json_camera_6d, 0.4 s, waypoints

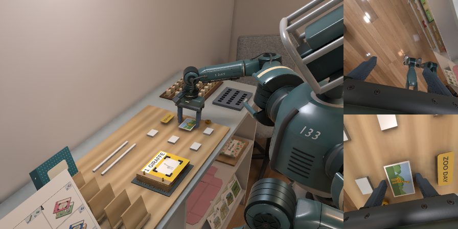R 71 31 1555, -2 87 50, -88 -25 40, 69. L 128 306 607, -2 87 49, -28 -48 83, 110. Base. Camera 827, 2 -87 -49
{"right": {"position": [0.071, 0.031, 1.555], "rotation": [-0.469, 0.429, -0.772, -0.883, -0.250, 0.397], "gripper": 0.069}, "left": {"position": [0.128, 0.306, 0.607], "rotation": [-0.960, 0.117, -0.253, -0.277, -0.481, 0.832], "gripper": 0.110}, "base": [0.000, 0.000, 0.000]}

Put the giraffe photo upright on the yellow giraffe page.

{"right": {"position": [0.071, 0.032, 1.556], "rotation": [-0.469, 0.428, -0.772, -0.883, -0.251, 0.397], "gripper": 0.029}, "left": {"position": [0.128, 0.306, 0.607], "rotation": [-0.960, 0.117, -0.253, -0.278, -0.481, 0.832], "gripper": 0.110}, "base": [0.000, 0.000, 0.000]}
